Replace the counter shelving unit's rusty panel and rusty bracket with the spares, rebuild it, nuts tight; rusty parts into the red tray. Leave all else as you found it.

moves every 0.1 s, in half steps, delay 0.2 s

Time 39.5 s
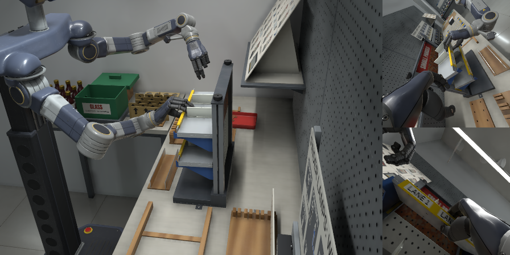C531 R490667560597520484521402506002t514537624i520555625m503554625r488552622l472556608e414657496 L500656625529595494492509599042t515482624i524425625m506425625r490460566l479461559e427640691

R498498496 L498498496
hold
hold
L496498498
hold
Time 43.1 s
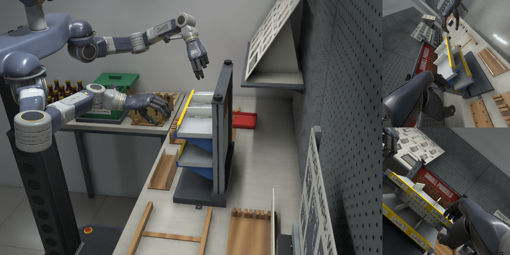C531 R462660535555583498584445499042t515518624i521575625m503575625r488576621l472578609e380621463 L498656623527596494496508600042t515482624i524425625m506425625r490460566l479461559e428639690

R484486475506516532500e498482502 L450496469507532513500
R485488479506518532500e516512503 L448496468507532513500
R483488483506518532500e524510508 L448496468507532513500
R483488485504522530500e533508510 L448496466507534513500
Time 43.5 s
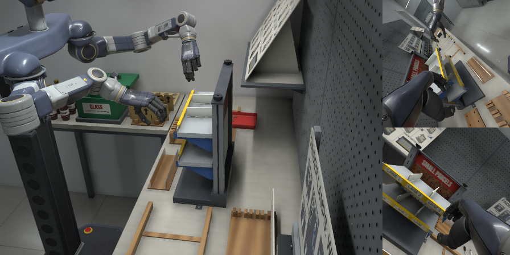C531 R458657529532595498594468488042t515518624i521575625m503575625r488576621l472578609e379616463 L488655617518598494518503598042t515482624i524425625m506425625r490460566l479461559e432636686

R485488485504524528500e537498516 L448496468507534513500
R487490489504528524500e539496517 L450496471507532513500
R489492491505530520500e539496519 L452498471507530513500
R492496495503534514500 L458498475505526510500
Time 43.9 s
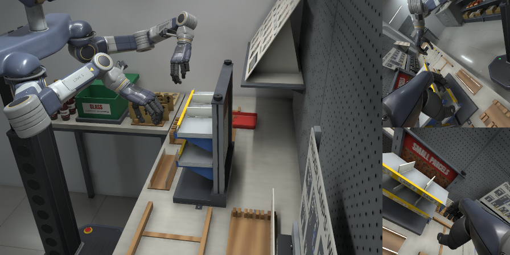C531 R454655525510600499595490471042t515518624i521575625m503575625r488576621l472578609e386616466 L477655610508600496542500591042t515482624i524425625m506425625r490460566l479461559e436634680

R496496500501536508500e544494525 L469498482504520506500
R498498504500536504500 L481498489504512504500
R498498504500536502500
R498498504500538500500e534474530
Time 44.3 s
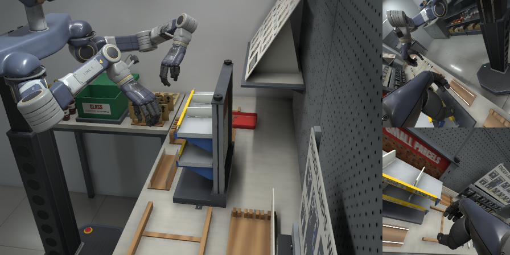C531 R453654524500600501585500447042t515518624i521575625m503575625r488576621l472578609e394615470 L469654605501600499558500581042t515482624i524425625m506425625r490460566l479461559e440633676

R498500506500538500500
R500498506498536500500e534482530
R500498504498534500500e528478530
R498498504500530500500e520480523
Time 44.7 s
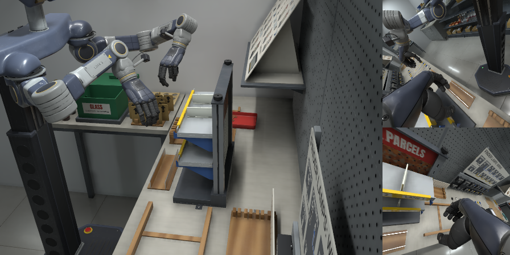C531 R453654525500600500566500425042t515518624i521575625m503575625r488576621l472578609e402610476 L468654605500600500559500581042t515482624i524425625m506425625r490460566l479461559e440633676

R496500504500522500500
R498500502500512500500
hold
hold
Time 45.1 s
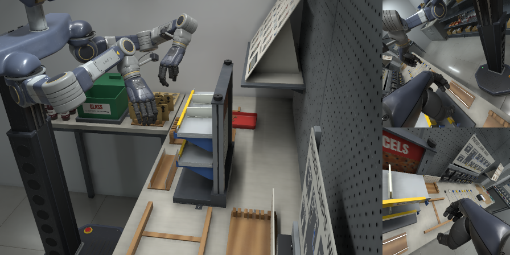C531 R453654526500600500550500413042t515518624i521575625m503575625r488576621l472578609e405608480 L468654605500600500559500581042t515482624i524425625m506425625r490460566l479461559e440633676

R498498500500500500500
hold
Ri500501501
Rt500493502i501509502m501505501r500494498l500498500
R496500500t500482501i502519501m501515501r501478487l503485497
Rt500475499i502522499m502524500r502468468l506465481
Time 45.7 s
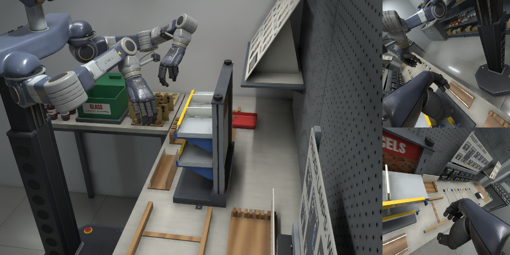C531 R453654526500600500549500413046t515516625i521579626m504577626r488574621l472578609e405608480 L468654605500600500559500581042t515482624i524425625m506425625r490460566l479461559e440633676

Rt501478497i502520497m502524499r502473454l506465463
Rm502516499r502489463l505482459
Rm501507499r501498480l501495474
hold
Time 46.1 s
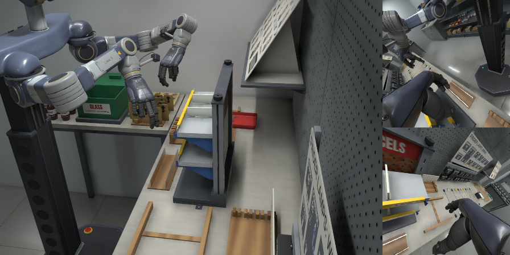C531 R453654526500600500549500413096t515490623i524604625m506604626r490540574l479539573e405608480 L468654605500600500559500581042t515482624i524425625m506425625r490460566l479461559e440633676

Rt500499500r500500498l500500498
R498498500r500500498l500500498
R498494500e500492502 L496494500
R498484500l500500498e500480502 L496484500e500486498
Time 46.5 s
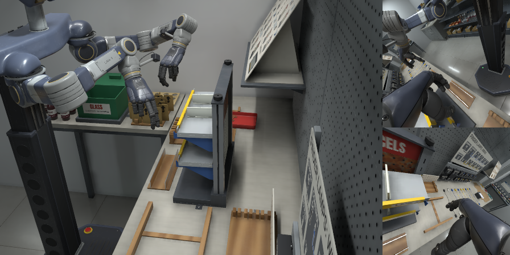C531 R453654526500600500549500413096t515488623i524606624m506606625r490540567l479539562e405608480 L468654605500600500559500581042t515482624i524425625m506425625r490460566l479461559e440633676

R496472500e500470500 L498470500e500472498
R496460500e500462500 L498460500e502460498
R496450500l500500499e500458502 L496450500e502456496
R498450500e502460502 L496450500e502458496
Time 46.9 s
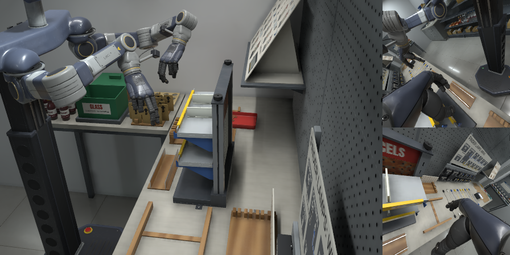C531 R453648526500600500549500413096t515488623i524606624m506606625r490540566l479539560e405601480 L468648605500600500559500581042t515482624i524425625m506425625r490460566l479461559e440627676

R498454500e502460502 L498454500e502458496
R498460500e502462500 L498462500e500460498
R498458500e502460500 L496460500e500458498
R496454500e502456502 L496454500e502456498
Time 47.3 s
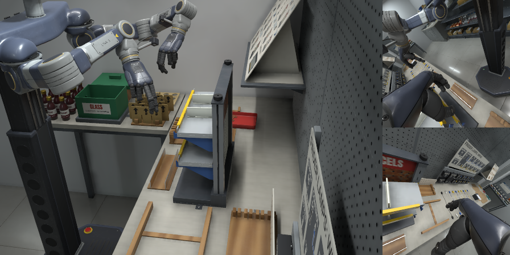C531 R453638526500600500549500413096t515488623i524606624m506606625r490540566l478539560e405592480 L468638605500600500559500581042t515482624i524425625m506425625r490460566l479461559e440618675

R496456500e500456502 L498454500e502458498
R496462500e502462500 L498462500e502462498
R498460500e502462500 L496460500e502460498
R498458500e502460502 L496458500e502460498
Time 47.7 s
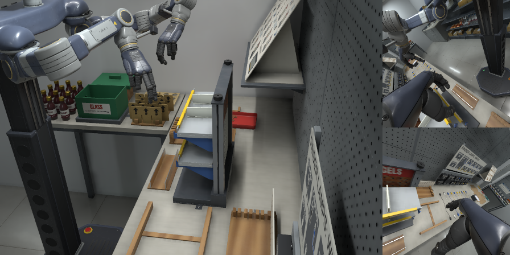C531 R453629526500600500549500413096t515488623i524606624m506606625r490540566l478539560e405583480 L468629605500600500559500581042t515482624i524425625m506425625r490460566l479461559e440608675

R498460500e502462502 L498460502e502462498
R496462502e502464500 L498462502e500464498
R496466502e502464500 L496466500e500464498
R496476500e502470500 L496476500e500470500
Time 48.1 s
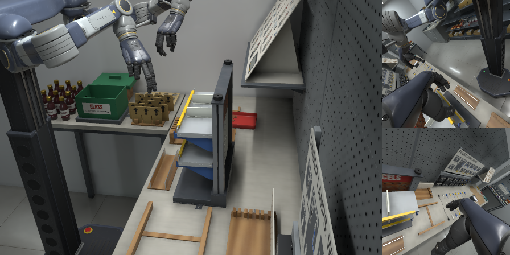C531 R453620526500600500549500413096t515488623i524606624m506606625r490540566l478539560e405574481 L468620605500600500559500581042t515482624i524425625m506425625r490460566l479461559e440600676

R498488500e502484500 L498488500e500484500
R498496500
hold
hold
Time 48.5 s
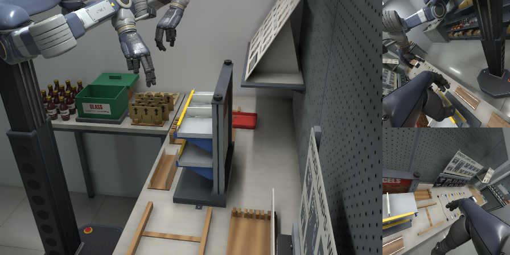C531 R453617526500600500549500413096t515488623i524606624m506606625r490540566l478539560e405570480 L468617605500600500559500581042t515482624i524425625m506425625r490460566l479461559e440596676

L496496500
hold
B503500500
B511500500
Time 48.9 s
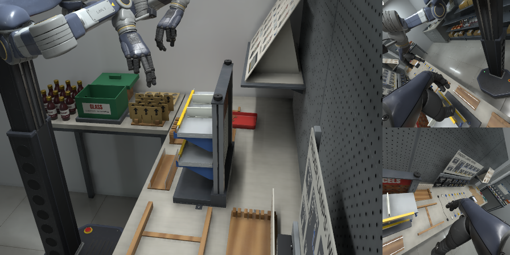C531 R453617526500600500549500413096t515488623i524606624m506606625r490540566l478539560e405570480 L468617605500600500559500581042t515482624i524425625m506425625r490460566l479461559e440596676

B520499500
B529499500
B536499499
B541498499
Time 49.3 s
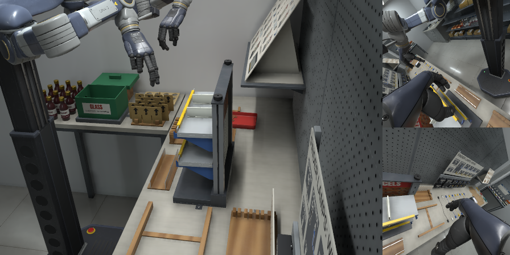C531 R460616525500600500549500413096t515488623i524606624m506606625r490540566l478539560e413570479 L475617604501600500558500581042t515482624i524425625m506425625r490460566l479461559e448596674

B545498500
B548498500
B548498499
B547498499
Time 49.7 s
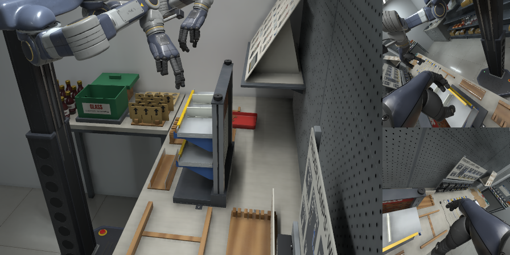C531 R480617520500600500549500413096t515488623i524606624m506606625r490540566l478539560e432570474 L496617599500600500559500581042t515482624i524425625m506425625r490460566l479461559e467596669

B544499499
B540499500
B534499500
B526499500
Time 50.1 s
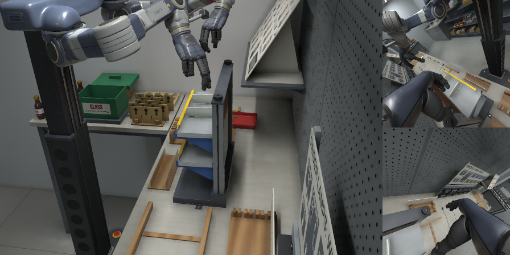C531 R499617515500600500549500413096t515488623i524606624m506606625r490540566l478539560e450570470 L515617594500600500559500581042t515482624i524425625m506425625r490460566l479461559e486596665

B518499499
B509499500
hold
hold
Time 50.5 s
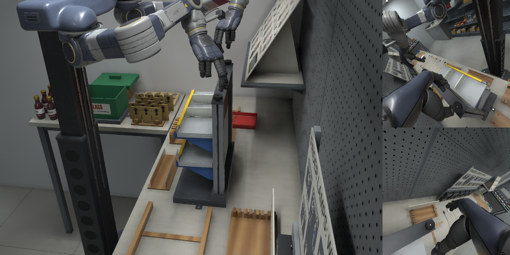C531 R508617513500600500549500413096t515488623i524606624m506606625r490540566l478539560e459570467 L523617592500600500559500581042t515482624i524425625m506425625r490460566l479461559e494596663

hold
hold
hold
hold
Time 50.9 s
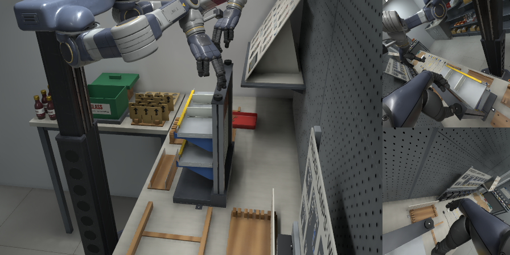C531 R506617513500600500549500413096t515488623i524606624m506606625r490540566l478539560e459570468 L522617592500600500559500581042t515482624i524425625m506425625r490460566l479461559e494596663

hold
hold
hold
Rt500501500i500499500m500499500
